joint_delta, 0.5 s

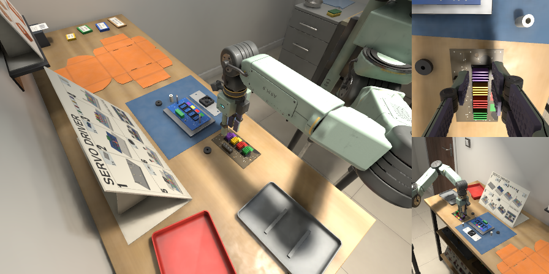R joints -32 106 80 126 71 88 -9, 538 -209 55, 0 0 -100, -100 -7 0, 30. Torso joints 619. Base. Camera 870 101 564, -38 -50 -78, -80 60 1

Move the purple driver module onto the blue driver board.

R503484536512534479493500
